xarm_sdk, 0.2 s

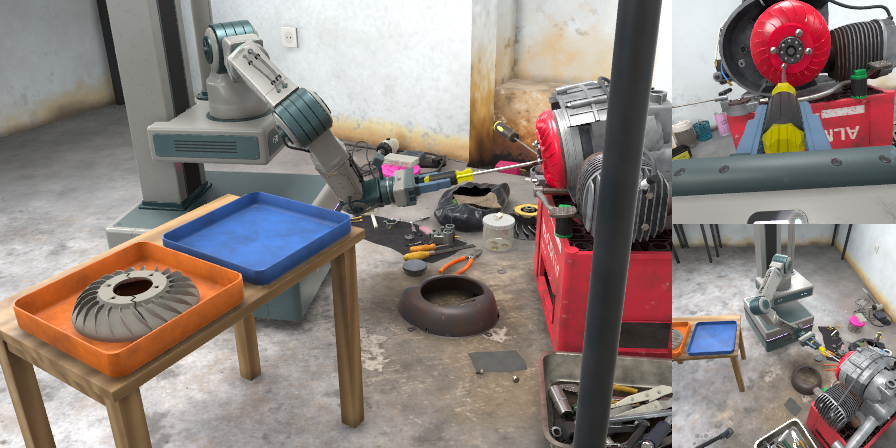R 567 -13 333, 97 13 18, 14 -99 -7, 31. Base. Camera 747 -1588 952, -25 87 -42, 97 25 -6
arm.set_servo_cartesian([566.7, -12.9, 333.2, -21.3, -78.6, -150.9])
arm.set_gripper_position(238)
base.move(0.0, 0.0, 0.0)

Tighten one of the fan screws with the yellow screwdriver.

arm.set_servo_cartesian([567.6, -11.7, 333.9, -70.2, -55.4, -99.0])
arm.set_gripper_position(163)
base.move(0.1, 0.0, 0.0)
